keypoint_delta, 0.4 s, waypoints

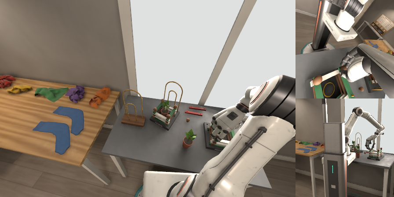R 428 650 339, 0 100 -1, -89 -1 -46, 15, tips 21 50 176, 34 84 178, 8 89 178, -14 61 79, -31 59 72. Base. Camera 792, 0 70 71, 100 0 0

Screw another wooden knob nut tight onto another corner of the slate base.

R501499500502499505496499498t500499500i500501500m500501500r500500500l500500500 B500500500
